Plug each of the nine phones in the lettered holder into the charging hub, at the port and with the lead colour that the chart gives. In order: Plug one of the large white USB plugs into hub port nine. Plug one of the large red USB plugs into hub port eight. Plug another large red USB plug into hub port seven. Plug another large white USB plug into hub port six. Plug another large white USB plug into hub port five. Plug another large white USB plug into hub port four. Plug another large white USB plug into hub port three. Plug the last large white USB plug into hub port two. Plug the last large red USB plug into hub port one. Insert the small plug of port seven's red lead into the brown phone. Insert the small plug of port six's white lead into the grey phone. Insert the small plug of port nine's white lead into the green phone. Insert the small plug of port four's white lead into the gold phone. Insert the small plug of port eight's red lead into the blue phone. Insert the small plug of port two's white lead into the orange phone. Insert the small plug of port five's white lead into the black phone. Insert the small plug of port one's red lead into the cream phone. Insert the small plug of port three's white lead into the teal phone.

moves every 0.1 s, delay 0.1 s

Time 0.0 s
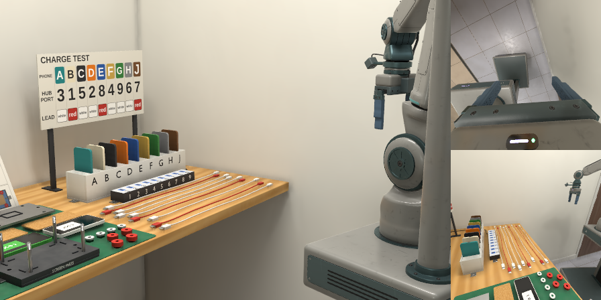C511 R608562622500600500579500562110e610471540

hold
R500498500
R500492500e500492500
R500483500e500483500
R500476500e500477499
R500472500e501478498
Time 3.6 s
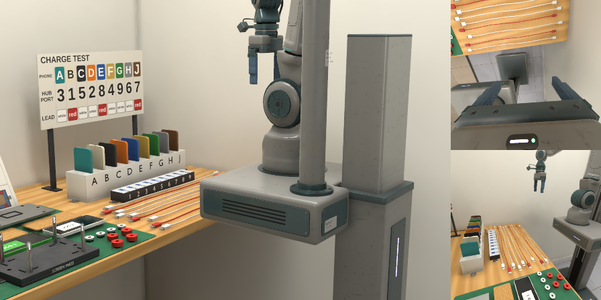C511 R530538674501600500561500579110e553448594

hold
hold
hold
hold
hold
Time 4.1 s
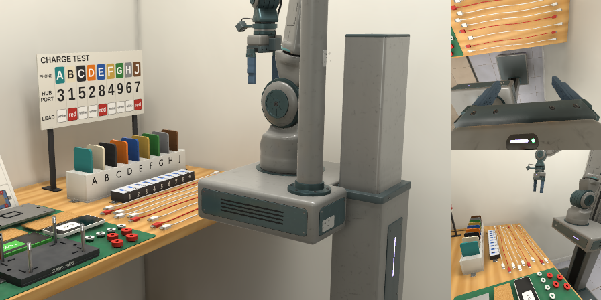C511 R529538674500600500561500579110e551448595

R500500499
R496502498
R492504496
R483509491497497499500
R474515487494494498500
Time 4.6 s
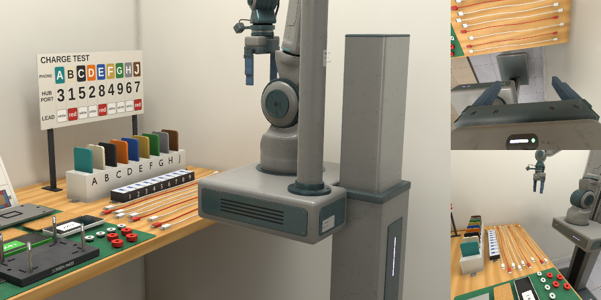C511 R528539673500600500561500579110e551448595

R464522485489489496500
R457528484485484495460
R453532486481480494460
R451534487480477494460
R449535489481476496460
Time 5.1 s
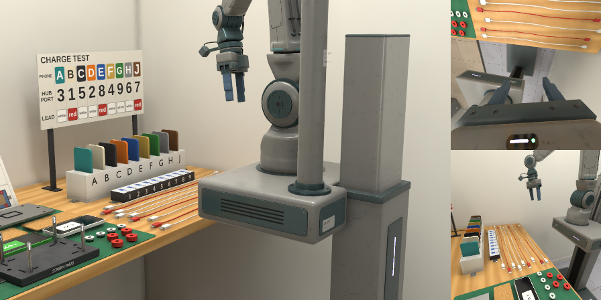C511 R509551666510597480542514589070e533448609

R449535490482476499474
R449535492484477502500
R448536493486478505500
R447537494488479509500
R447537494490479513500
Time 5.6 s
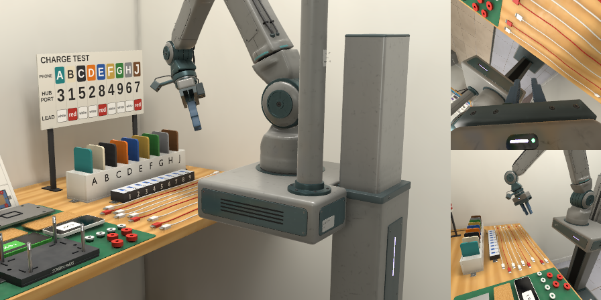C511 R483569661525587458504542591023e502460628

R446537495493479517500
R445537496496480520500
R444538497498481524500
R443538497500482527500
R444538497502483530500
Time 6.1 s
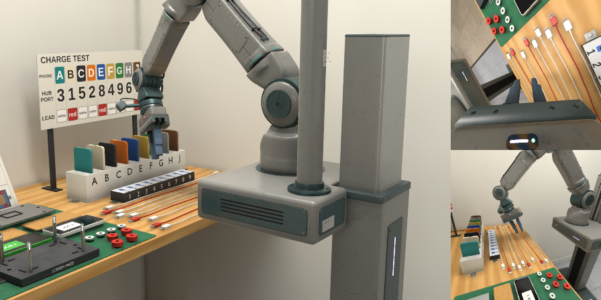C511 R452591658513589456453545576023e487475639

R445537497503483531500
R449536498504485529500
R454535499505488527500
R462531499505492521500e497525522
R471525500504495514500e495523516
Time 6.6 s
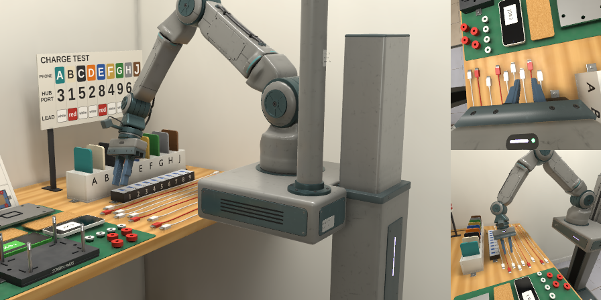C511 R426611656481589459420510559023e484487652

R480517500502497508500e495517510
R489511501
R496505501
hold
hold
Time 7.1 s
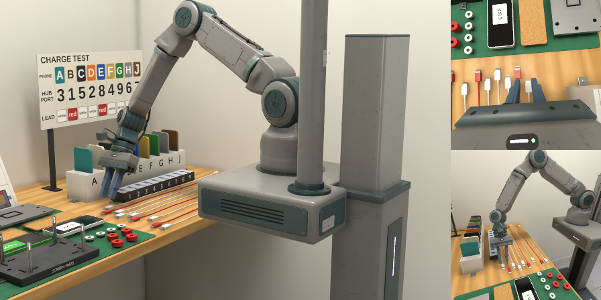C511 R419618656474588460417501556023e481496656

hold
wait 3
R501503503496500503500
R502506506492501506500
R505511511486501510500
R505512511484501512500
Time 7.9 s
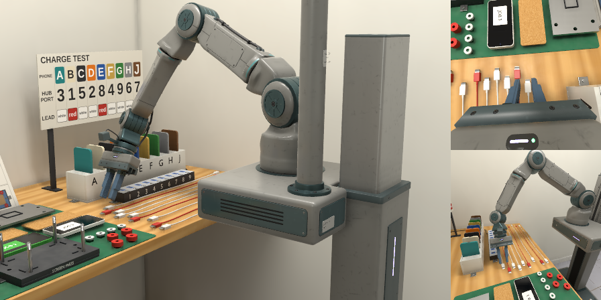C511 R419619657470585456418501557023e484498661

R504513509486502510500
R501511504491501507500
R499509499
R497507497
R498504497
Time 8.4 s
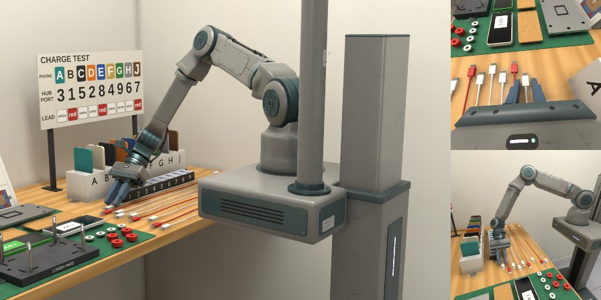C511 R420625660459570442418500558023e493513675

R499503498499500500500
hold
R499503498500500500477
hold
hold
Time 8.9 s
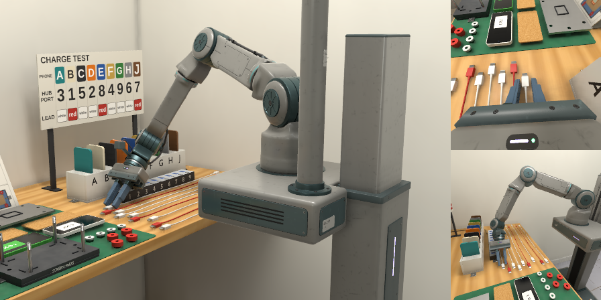C511 R420625660458569441418500558016e492514676

hold
hold
hold
R499499498
R499494499
R500483501
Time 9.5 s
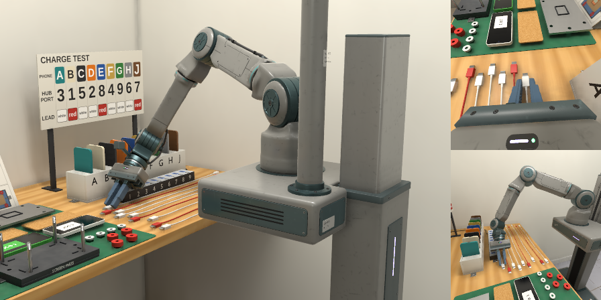C511 R420625659458569441418500558015e492514675

R502471505
R503461508e507469490
R504456511
R506455514500500498500
R508457518500500496500
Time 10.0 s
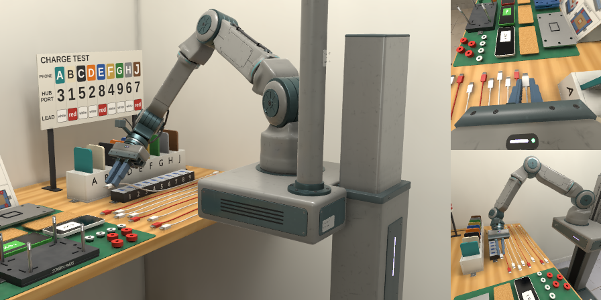C511 R420610662458570442418500558015e495502672

R511463521501499491500
R514470523503499485500
R516479524504500478500
R518485525505501473500
R520491527506503470500
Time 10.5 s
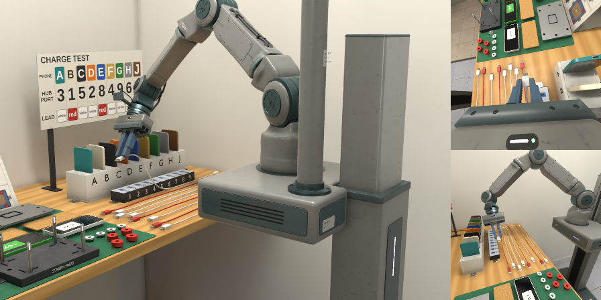C511 R427592673473579444420514558015e495490664

R522494528507504468500
R524497530508507468500
R524499532511509470500
R525501535514509472500
R526503537517509475500
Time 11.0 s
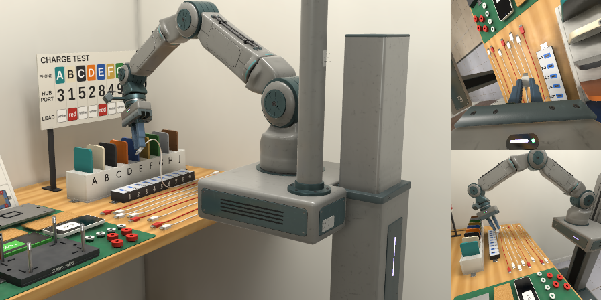C511 R440589690518589458447545572015e483495658

R527505539520507479500e483512491
R527506541523504484500e485506488
R526508542525499489500
R525509542526493493500
R522510540524486495500
